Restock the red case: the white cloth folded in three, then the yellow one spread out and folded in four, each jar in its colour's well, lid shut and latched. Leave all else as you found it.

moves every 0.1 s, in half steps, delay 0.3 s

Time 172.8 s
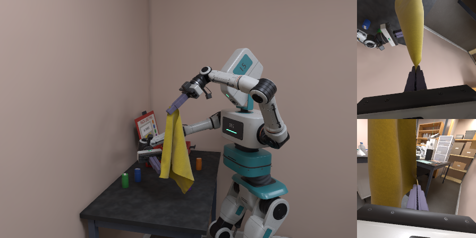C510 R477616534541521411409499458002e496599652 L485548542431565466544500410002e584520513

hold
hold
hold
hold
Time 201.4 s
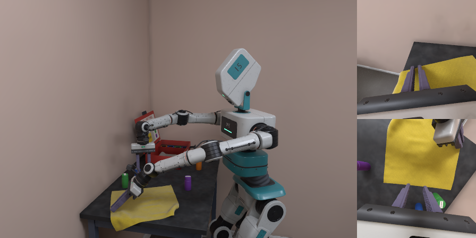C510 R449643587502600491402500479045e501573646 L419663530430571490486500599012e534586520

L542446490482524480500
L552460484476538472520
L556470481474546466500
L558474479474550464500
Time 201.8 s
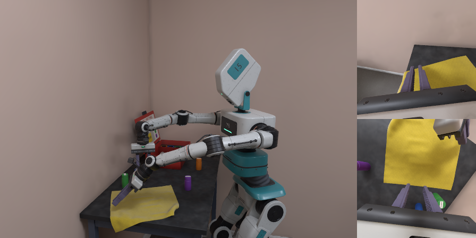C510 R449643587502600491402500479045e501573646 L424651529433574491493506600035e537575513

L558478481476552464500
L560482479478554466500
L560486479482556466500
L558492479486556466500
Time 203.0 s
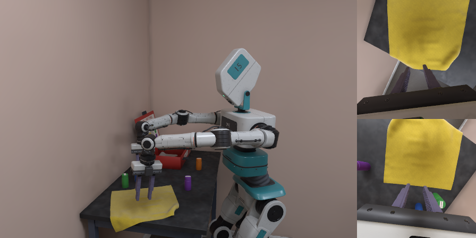C510 R449643587502600491402500479045e501573646 L461642516493600504595505532045e540570509

hold
hold
R494518498500500502500 L496518502500498502500
R488538496498498502500 L492538504
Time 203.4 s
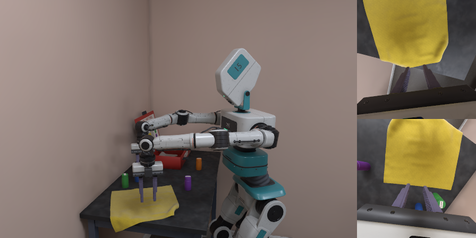C510 R449643587502600491402500479045e501573646 L464643515500600503598500520045e540570510

R484560496498498502500 L488560502500498504500
R484574496498498504500 L486572504498498504500
R490570498 L492570502498498502500
R496558498 L496560502
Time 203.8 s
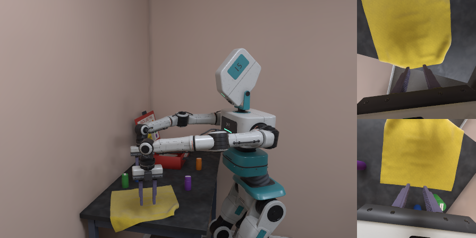C510 R447650587501600490402499478045e501577644 L463650515498600503598501522045e539574510

R498540500498500500500 L498542500
R498526500 L500526500
R498516500 L500512500
R500510498500500502490 L500508500500500500490
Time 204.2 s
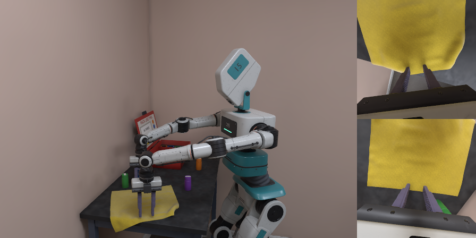C510 R446663586500599490403498477045e502585641 L462664516497600503597502523045e537581513

L500508502
R500510496500500500490 L500508502500500500490
R500510498
R498510500500500500490 L498508498500500502490
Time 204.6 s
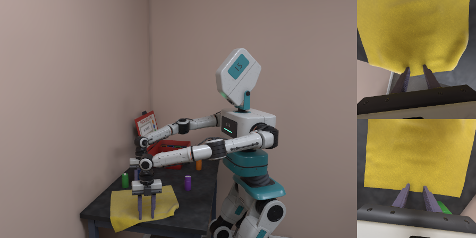C510 R445664586500599489403497478045e503585641 L462665516497600503597502523044e537582513

R498510500500500502490 L498508498500500502490
R496510500500500502490 L498508498500500500490
R496510500500500500490 L498508498500500500490
R498510500500500500491 L498508498502500500492
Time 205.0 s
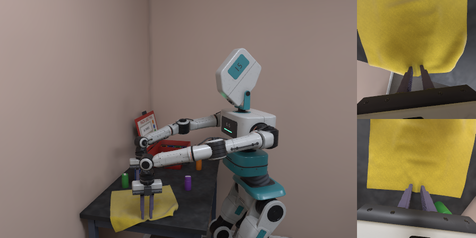C510 R446664586500599490403498478025e503586640 L462665516497600502597503523025e537582513

R498510500500500502492 L498508498502500500492
L498508500500500500495
R496510500500500500495
L500508500
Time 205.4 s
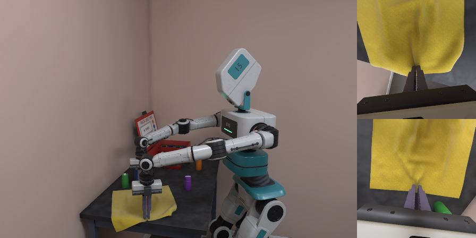C510 R446664586500599490403497478006e503586641 L462665516497600503597502523005e537582513

hold
hold
R498506500 L500504500
R498498500498500502500 L500496500500500502500
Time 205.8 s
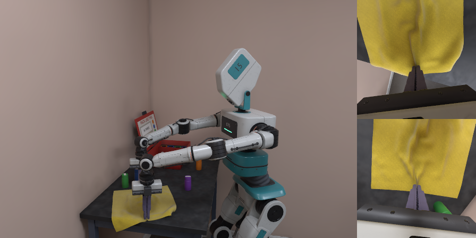C510 R446664586500599490403498478003e503586640 L462665516497600503597503523003e537582513

R498482500498500506500 L500480500500500506500
R498462500498498508500 L500460500498500508500
R498436500496498512500 L502434500498498512500e528446462
R496416500494498516500 L504418498498496516500e538436454
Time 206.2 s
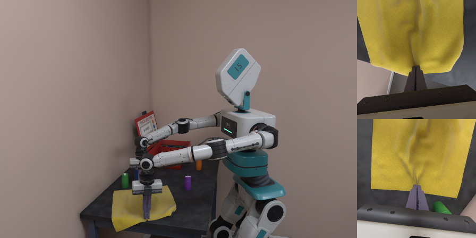C510 R445663586498599489403495478003e501584644 L462663516495600502597505523003e539580510

R494404500494496520500 L506404498496496520500e546438452
R494398498494494520500 L506398500496496520500
R494396498494494520500 L508396500496496520500
R492400494494494520500 L508400500496494520500
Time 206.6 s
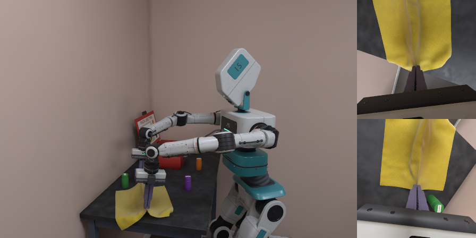C510 R444646586486598485405482476003e499572656 L462646515482598499595517524003e547568500

R482414486494486522500 L516414502494486522500
R470430478494478522500 L524430502494476522500
R460448470494470522500 L532448506494468522500
R458464464494466522500 L534464510492466520500
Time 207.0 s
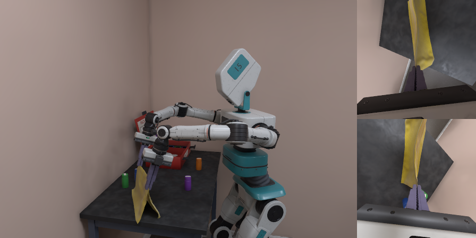C510 R442624585471594479411466471003e500561663 L465624516466594494589534529003e558557493

R466478468494472518500 L528478508494472514500
R478486480496482512500 L518486506496480508500
R488494490498490506500 L510494502
hold
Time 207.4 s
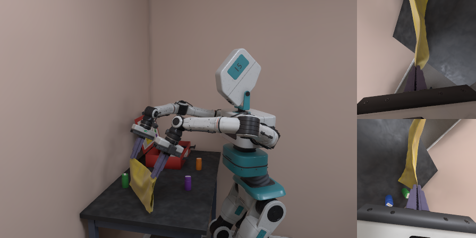C510 R434616578464588468425452454003e500561662 L472615517455587480574548546003e565551490

L500500500500498500500
hold
hold
hold
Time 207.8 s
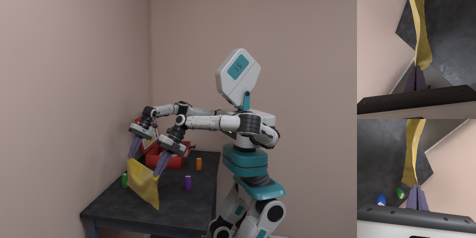C510 R433615576463586466429450451003e500561661 L473615518455586477572550549003e565550491

hold
hold
hold
hold
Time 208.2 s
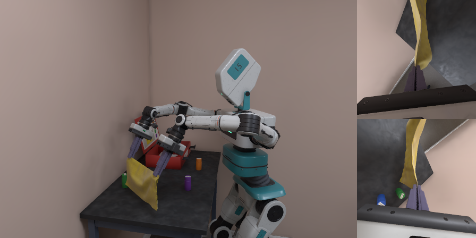C510 R433615576463586466429450451003e500561661 L473615518455586477571550549003e565550491

hold
hold
hold
hold
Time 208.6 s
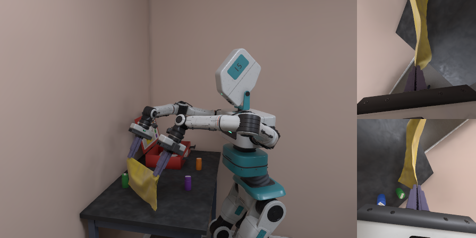C510 R433615577463586466429450451003e500561661 L473615518455586477571550549003e565550491

hold
hold
hold
hold
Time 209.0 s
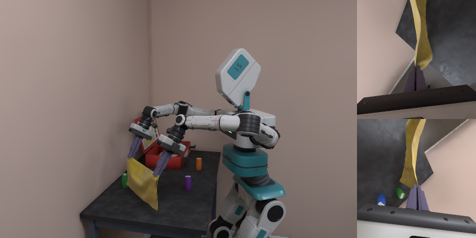C510 R433615577463586466429450451003e500561661 L473615518455586477571550549003e565550491

hold
hold
hold
hold
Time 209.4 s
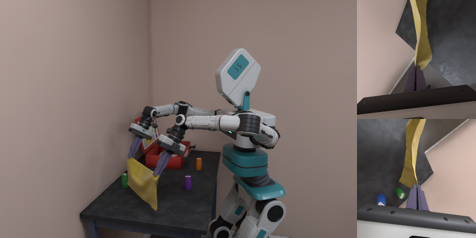C510 R433615577463586466429450451003e500561661 L473615518455586477571550549003e565550491

R500500502 L498500502 B500500501
R498500506 L496500504500502500500 B500500503
R496498508500502500500 L496500506e498494504 B500500506
R496498510 L494500508e496492506 B499500509
R496500514500502500500 L490500510500502502500 B499500512
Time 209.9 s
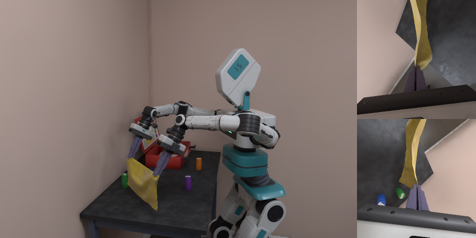C510 R432615576463586466429450451003e500561662 L473615518455586477572550549003e565550491

R496500520500504500500 L486500516500504502500 B499500514
R492500526500506500500 L482500520500506500500 B499500517
R490500532500506500500 L480500524500506500500 B499500519
R490500536500506500500e500490526 L478500528500506500500 B499500520
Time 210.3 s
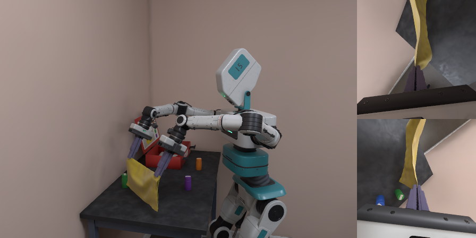C510 R433615574464586465429450450003e498561660 L474615516455586477570550550003e568549491

R488500542500506500500 L474500530500506500500 B499500521
R488500546500506500500 L470500534500508500500 B499500522
R486500548502508500500 L470500536500508502500 B498500522
R486500548502510500500 L470500536500508502500 B498500522
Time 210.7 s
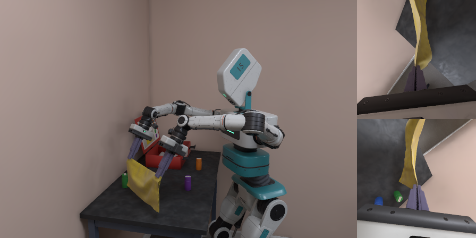C510 R434615571464586465430450449003e495559660 L476615514456586476570550551003e570549493

R486500550500508500500 L470500536500508500500 B499500522
R486500550500508500500 L468498538502508500500 B499500520
R486502548500508500500 L468500538500510500500 B499500518
R488500546500508500500 L472500536500510502500 B499500517
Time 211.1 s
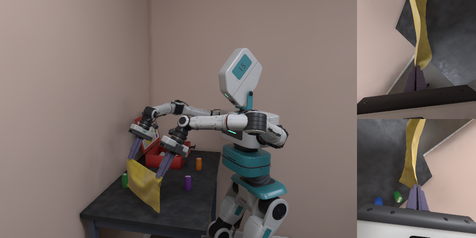C510 R434614571464586465430450449003e493559661 L476615513456586476570550551003e573549495

R488500542500508500500 L474500532500506502500 B499500515
R490500538500506500500 L476500526500506500500 B499500512
R492500534500506500500 L480500524500506500500 B500500509
R492500528 L484500522500504500500 B500500506
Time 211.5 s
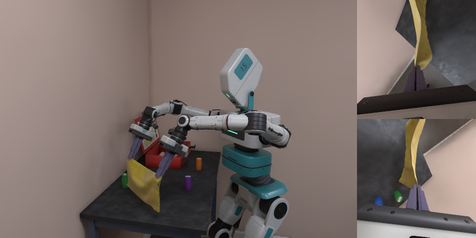C510 R434615572463586465430450450003e490559664 L475615514455586476570550551003e573550498

R494500522502504500500 L486500518500504500500
R496500518 L490500514e490494512
R496500514500502500500 L494498510500502502500
R498500510 L494498506
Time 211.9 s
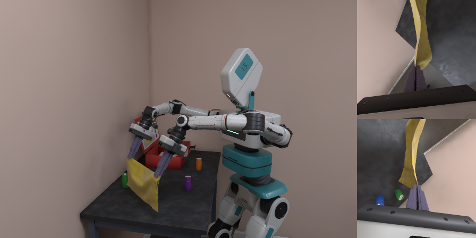C510 R433615575463586466429450450003e490559666 L473615517455586477571550549003e572551501

hold
hold
hold
hold
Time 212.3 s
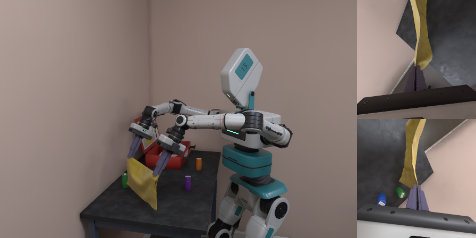C510 R432615577463586466428450451003e490559668 L472615518454586478571550549003e571550502

R504504510502506498500 L492504504502506498500
R510508524502512496500 L484508508502512496500
R516514542504522492500 L472514516504522492500
R527520556504528488500 L464520524506528490500
R539528556506528488500 L476528528506528490500
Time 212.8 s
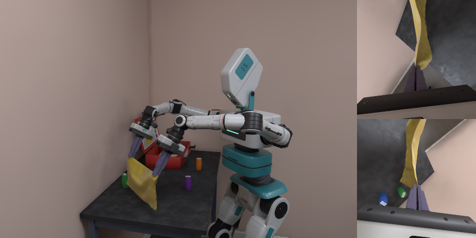C510 R433615580462587469426451454003e490559669 L471616519455587481574549546003e570551502

R548534552506522488500 L498532528504522490500
R558536541506514488500 L528536526504514490500
R566540531504506490500 L552540526504506490500
R568546525504502490500 L564546523504502490500
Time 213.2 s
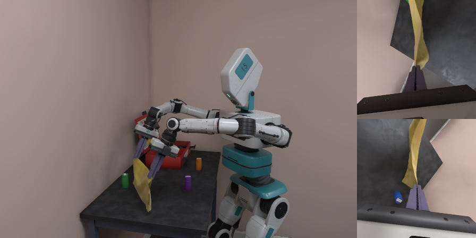C510 R441621591465591479414459468003e491559676 L466621525460591493586540532003e564557506

R566550523504500488500e504508520 L566548521504500490500
R560554521504500486500 L562552519504500488500
R558554517504500486500 L556556519504500486500
R556556517506500486500 L554556519506500486500
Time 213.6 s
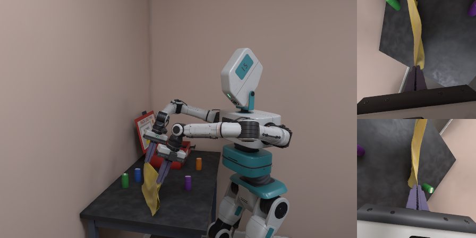C510 R456631598471594483411467470003e493561682 L479631530466594496589534530003e569559500

R554556517506500488500 L554556519506500486500e506514490
R554556519504500488500 L556556517504500486500e504514492
R554556519504500486500 L554556519504500488500e504516492
R554556519504500486500 L554556519504500488500
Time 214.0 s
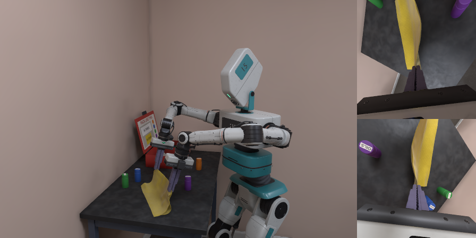C510 R468643602480597486408476469003e492564684 L491643534475597499592524532003e571562497

R554554517504500488500 L554554517504500486500
R550548516504500488500 L550548516504500486500
R544540514504500488500 L544540514504500488500
R532526510502500490500 L532528512504500492500
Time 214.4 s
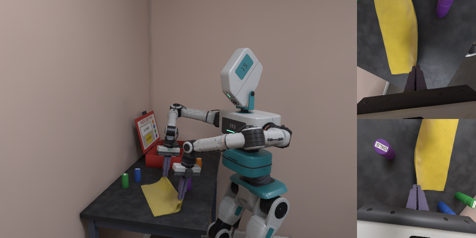C510 R480656606489599489406486468003e492569686 L503656538484599502594514532003e572566495

R520514508502500494510 L520516508502500496510
R510506504502500498505 L510506504502500498505
R504502502500500500513 L504502500500500498513
R506500502 L504500502
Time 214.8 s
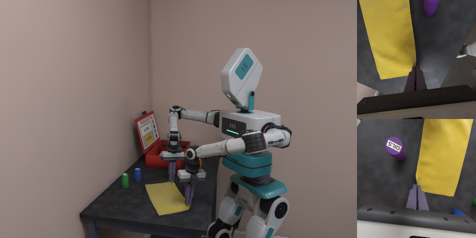C510 R487662608496599491405493468003e492572686 L510662541490599504594508532003e572569494

R508498504500500500511 L508496504500500500519
R512494504 L512492504
R512486504500500500513 L512486504
R510474504e504484504 L512474504
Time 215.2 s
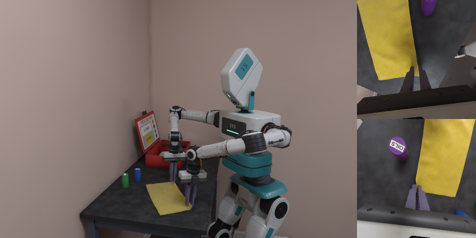C510 R489662609496600491405493468013e492572686 L512662541491600504594507532024e573569494

R510462504e506478508 L510462504
R508462502e506480508 L506462502
R504470498500498500500 L504472500500500498503
R498480490502490500500 L500480490500498498500
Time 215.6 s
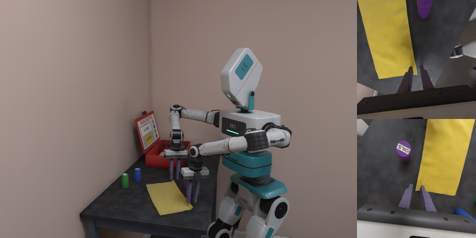C510 R491656610495599491405493468026e493569688 L514657542491599504594508533024e575566493

R496484480504480502503 L494484480500494498500
R492476462506464506500 L488478464500490498500e508486496
R488468446510448508500 L484470452500486498496
R487464436512440508500 L481466442498484496500
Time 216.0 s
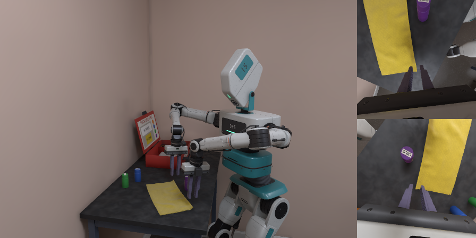C510 R492651608495600492408493461026e493566686 L514651540492600504594507534027e576564492

R487462434510436508505 L481466440498482496494
R483460434510434508500 L479464440498482496500
R483462432510434510500 L481464442498482496500
R483470426506436512500 L484470448498484496500
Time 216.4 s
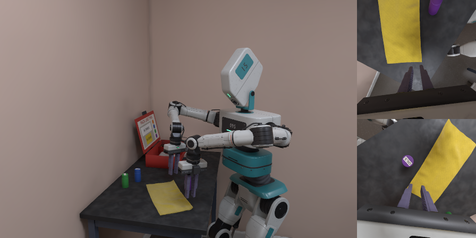C510 R489644595492600497434492425031e490561670 L510644528494600503589504545021e579561491

R483480422504436514503 L488478458498486498500
R481492418500436514500 L492486470500488498500
R481500412496434514500 L492492476500490498497
R481504410496434514500 L494494480498492498500
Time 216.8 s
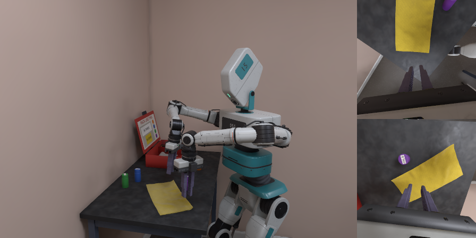C510 R485637579485599497478494403034e490559654 L507638517496600501583503556021e579559491

R481506410494436516500e508508452 L494494484498492498500
R481506410494436516500 L494494482500492498500
R481504410494434516503 L496494482500492498500
R483504408494434516500 L496496482500492498500
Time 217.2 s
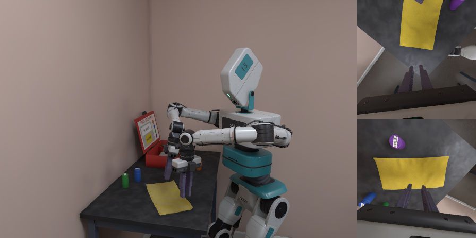C510 R481637559479597486528493404034e491561643 L505636513498600500579502562018e579559492

R485506410494436514504 L494496484498492498500
R485506416494440514500 L494496484498492498500
R487508426494446514500 L496498486500494500500
R492512446496460510500 L498504490500496500500
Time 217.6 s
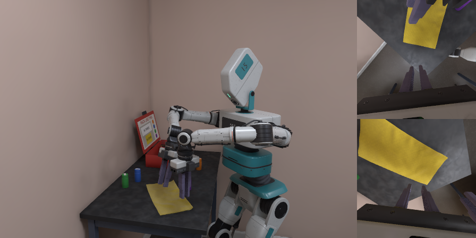C510 R477638539479594473571495430038e493566632 L504635509499600500575500566018e578559492

R494516466496476506500 L498508492
R496516484 L498510498
R498512496 L500508500
R500506500500500500500
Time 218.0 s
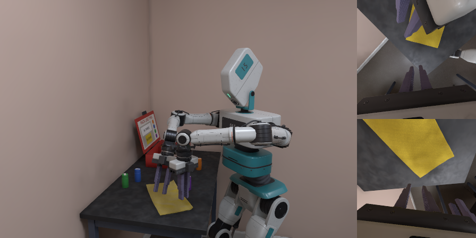C510 R476641527482592464589500455038e496571625 L504635506500600500572500569018e577560493

L500502500500498500500
hold
L500500500
R500500502500502500500
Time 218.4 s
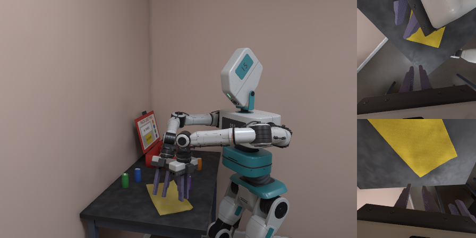C510 R475643526482591464590500456038e496572625 L504636506500600500572500569018e577560493

R498498506500510500500
R494498512502522498504 L500500500500496500510
R490500522504542496500 L500500500502492502500
R490500528504558494508 L500500500502490502520
R490498532504566492500 L500500500502490502500
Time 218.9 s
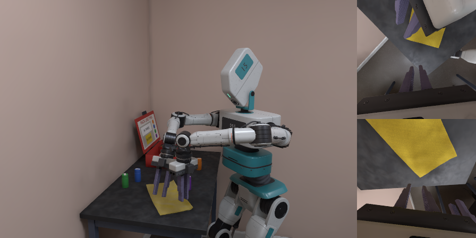C510 R475642527481592465587500451038e496571625 L504636506500600500572500570018e577560493

R488498536506570492504 L498500502502488502508
R490498538506572492500 L498500502502488502500
R492498538506572492500 L500500502500488502504
R492498538504572492500 L500500504500484502500
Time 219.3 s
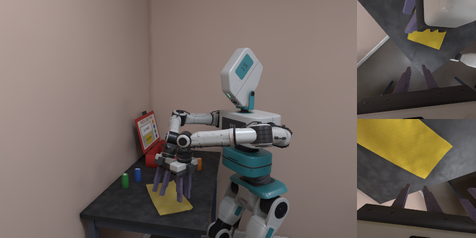C510 R473642534473594478558498418049e498569622 L504637506498600501566500575046e578560492

R492500536502570492500 L498500508502482502500
R494500534500570492500 L498502512502482502500e502492502
R494502534498572492500 L498502516502482502500
R496502534496572490500 L498502518502480504500
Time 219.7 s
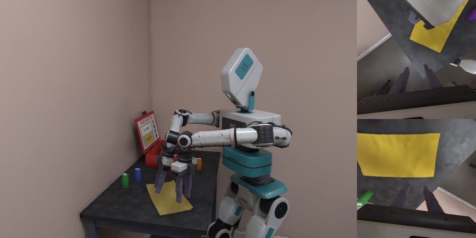C510 R471642542472596497506499400049e501568617 L503637507497600502557500582050e579560491

R496502534496572490500 L498500520502480504500
R496500532496570492500 L498502522502480504500
R496500528496570494500 L496502526502478504500
R496502524494572494500 L496502536502476504500
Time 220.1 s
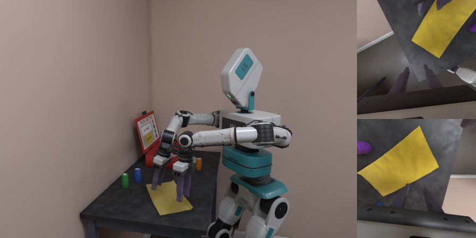C510 R470642550480598508453498412049e501570616 L503637511494600503545500590050e579559492

R498502520492572496500e492494514 L496502546502476504500
R498500518492570498500e490490520 L496504552500474504500
R498498518492570498500e486496524 L497504556500474506500
R496500516490572498500 L495502556502474506500
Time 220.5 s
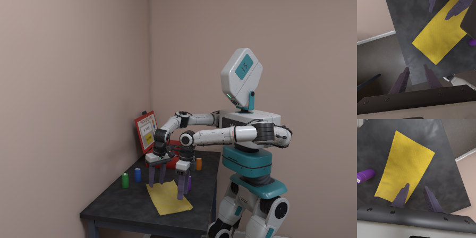C510 R469642555491599512414499449049e500570618 L502637518491600503528500596050e578557493

R496502516490572500500 L495504556502474504500
R498500514492572500500 L497504558502474504500
R498500514492572498500 L497504562500474506500
R496500510492570500500 L497506572500474506500e468480538
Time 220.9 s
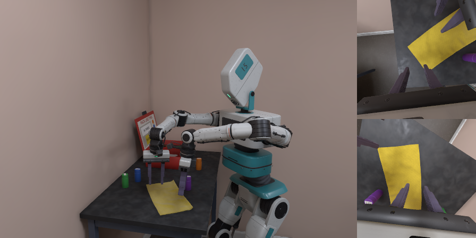C510 R468642559498600508400498502049e496569625 L501638530486599501509500600050e575555496

R494502508492570504500 L495510586500476504500
R496504506492572506500 L495514596500478504500
R496504506494572506500 L493514602500480504500
R496506504494568506500 L495516598500482504500
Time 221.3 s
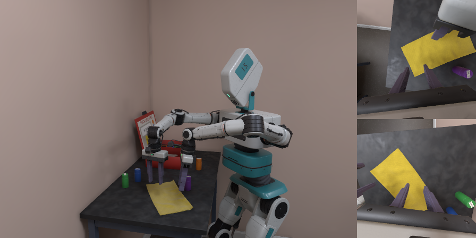C510 R468642562500600502415499553049e493568631 L500639545483598498489500599050e568551504

R496508504494560506500 L495518588500484504500
R498514504496544504500 L497520564500488502500
R500518500498526502500 L498522538502492502500
R500518500500512500500 L498520516
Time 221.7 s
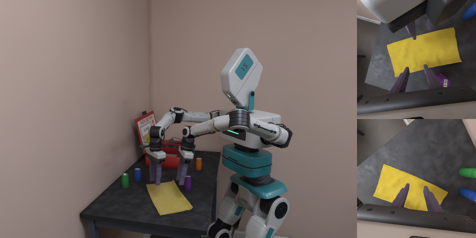C510 R467644563495600498453500588049e492567636 L499643566481598494474501597050e558551519

R500512500 L500514504
R500506500 L500506500500500500500
hold
hold
